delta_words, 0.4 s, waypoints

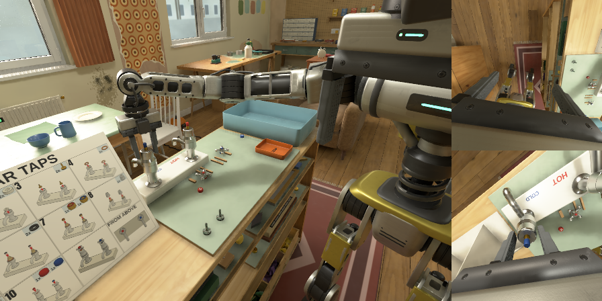R -253 346 609, 0 100 0, 82 0 58, 45. L 152 123 202, 0 100 0, -63 0 78, 110. Base. Camera 513, -2 50 87, 100 4 0

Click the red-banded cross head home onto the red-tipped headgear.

R right 11 up 51 away 5 tipaway 0 L right 0 B500500500
